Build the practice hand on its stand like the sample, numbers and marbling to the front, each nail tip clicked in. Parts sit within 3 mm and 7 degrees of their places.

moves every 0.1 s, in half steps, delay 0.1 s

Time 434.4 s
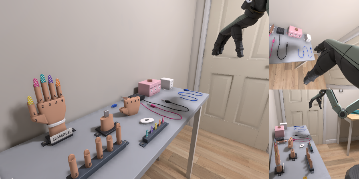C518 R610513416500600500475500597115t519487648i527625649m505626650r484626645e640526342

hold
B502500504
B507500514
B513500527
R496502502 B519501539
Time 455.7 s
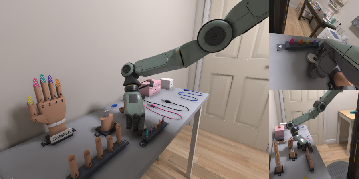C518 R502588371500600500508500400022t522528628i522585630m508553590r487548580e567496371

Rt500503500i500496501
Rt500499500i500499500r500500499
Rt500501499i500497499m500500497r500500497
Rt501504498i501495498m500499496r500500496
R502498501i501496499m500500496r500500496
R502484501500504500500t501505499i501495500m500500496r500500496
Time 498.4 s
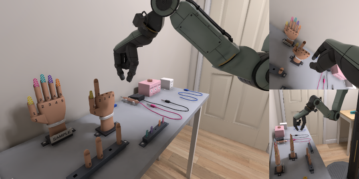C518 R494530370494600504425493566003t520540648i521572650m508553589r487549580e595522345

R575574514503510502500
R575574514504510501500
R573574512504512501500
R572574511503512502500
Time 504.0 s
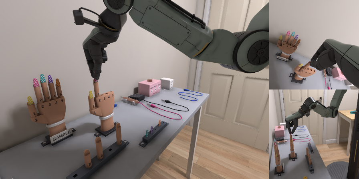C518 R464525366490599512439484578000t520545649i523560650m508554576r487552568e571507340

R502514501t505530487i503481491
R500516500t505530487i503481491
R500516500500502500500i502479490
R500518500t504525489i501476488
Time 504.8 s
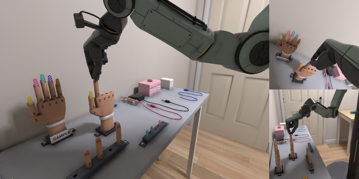C518 R464527366489599513440483578000t519549647i523563650m508554576r487552568e572507340

R502520501
R500510500t506523491i503478491m500500499
R500502500t505517494i503484494
R499500502t501506498i500494498m501500500
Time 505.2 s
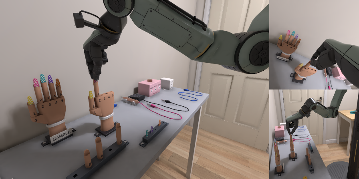C518 R464526366489599512440484578000t521549647i526564651m508554576r487552568e572507340

Rt498499500i497500500m500500501
hold
R503502500t500499499i499500499
Ri499500499
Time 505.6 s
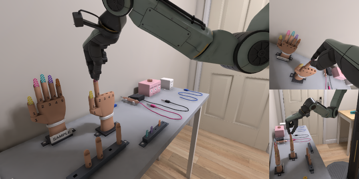C518 R464526366490599512440484578000t519547648i523565651m508554576r487552568e571507340

Rt500498500i499503499
Rt501494500i499508499m500500502r500499503
Rt501492501i499509499m500501505r500499506
Rt501495501i499506500m500500506r500499506
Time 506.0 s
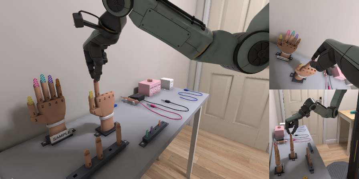C518 R464527366490599512440484578000t519543647i522570649m508554578r487551570e572507340

R500496500t500496501i499504501r500499506
R500480500t500494501i499505501m500497506r500498505
R502464497t500493500i499505500m500498505r500498505
R516458485t500495500m500499504
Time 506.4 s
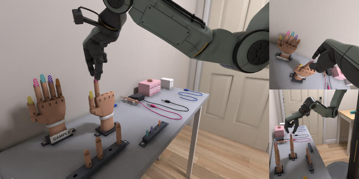C518 R464524366490599512440484578010t519536649i521577650m508552585r487549577e571506340

R536462469m500500503
R554482451m500501502
R564510438498500499500
R558546443496494495500
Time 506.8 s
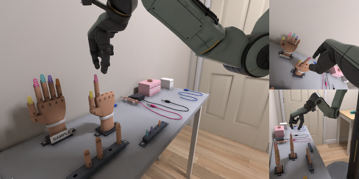C518 R473518358490599512440484578015t519532649i520580650m508552589r487548580e574509337

R544576455492486491500
R530594467490482490500
R518600479490482490500
R515600484490482490500
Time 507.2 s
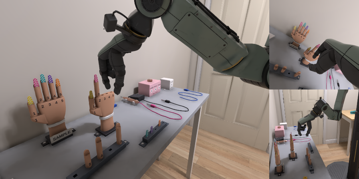C518 R482535349494600506431492572015t519532649i520580650m508553589r487548580e585517335

R512596484490482490500
R508590489494488495500
R505582494
R504570498498498499500
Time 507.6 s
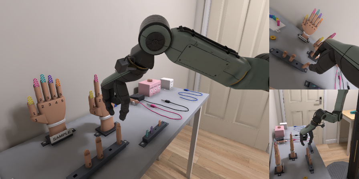C518 R484553346500600501424500565015t519532649i520580650m508553589r487548580e593521337

R503558500t500502500i500499500
R500542500t500505500i500496500
R500528500t500505500
R500514500t500505500i500495500
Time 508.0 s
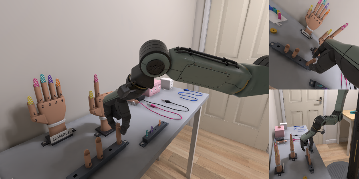C518 R485567345501600500423501564011t519535649i520578650m508553589r487548580e595522337

Rt500504500i501495500
Rt500504500i501495500
Rt500504500i501495500
Rt500504499i500496499
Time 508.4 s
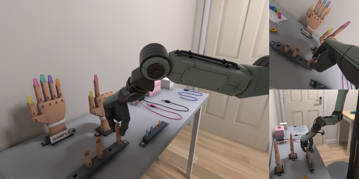C518 R485569345501600500423500564005t519539649i521573650m508553589r487548580e596522337

Rt501511496i501490496m500500497r500501497
R500498500t502518494i503483494m500500496r500500496
R500486500t502518494i503483494
R500470500t502518494i503482494m500500496r500500497
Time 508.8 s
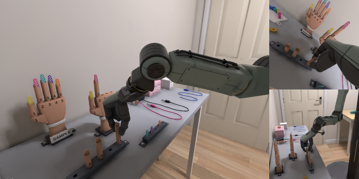C518 R485568345501600500423500564002t520541648i522572650m508553586r487548576e596522337

R500458500m500500496r500500497
R499448504m500500496r500500497
R497432518502500501500m500500496r500501497
R492418534m500500496r500501497
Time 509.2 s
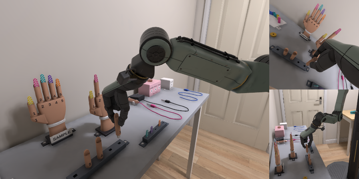C518 R485558346500600500423500564002t520541648i522571650m508553582r487548573e594521337

R490414547502500501500
R486414555m500500497r500501497
R486416559502500501500
R482420557m500501498
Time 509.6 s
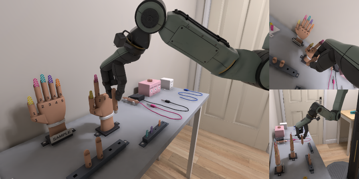C518 R482539357498600501423498564002t520541648i522571650m508553577r487550569e588518340

R473436550502500501500r499502499
R462456544
R452478537
R450496527
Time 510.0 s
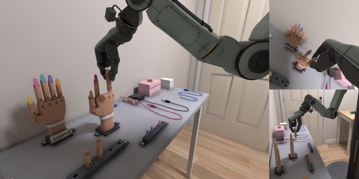C518 R475526367498600502423497564003t520541648i522571650m508554576r486552568e579512345

R464510518502500501500
R482518507
R494512501
hold
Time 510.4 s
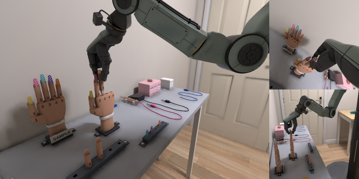C518 R468529371498600502423497564003t520541648i522571650m508554576r486552568e573508347

hold
hold
R500502500
R502504501
